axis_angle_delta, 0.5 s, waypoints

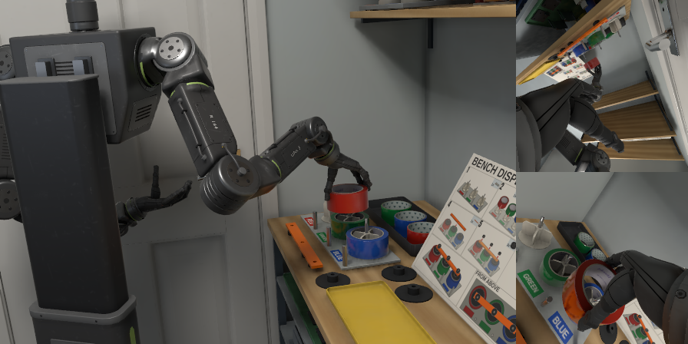R 282 -527 162, 5 -6 -100, 72 -69 8, 81, tips 13 -18 100, 18 93 102, 4 93 103, -11 90 103, -23 87 87. L 251 -72 204, 28 -39 88, -1 91 41, 81, tips 13 10 103, 18 -89 104, 3 -90 105, -11 -90 102, -24 -88 86. Base. Camera -1088 -735 607, 92 29 -27, 28 -96 -7

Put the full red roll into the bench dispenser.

right position: 14.6 4.9 0.3; rotation: 0.01 -0.01 1.00 19.9; thumb: -0.4 1.7 0.4; index: -0.1 -2.5 0.5; middle: 0.0 -0.8 0.1; ring: 0.1 -0.7 0.2; little: 0.0 0.0 0.0
left position: 0.0 0.0 0.0; thumb: 0.0 0.0 0.0
base: 0.0 0.0 0.0
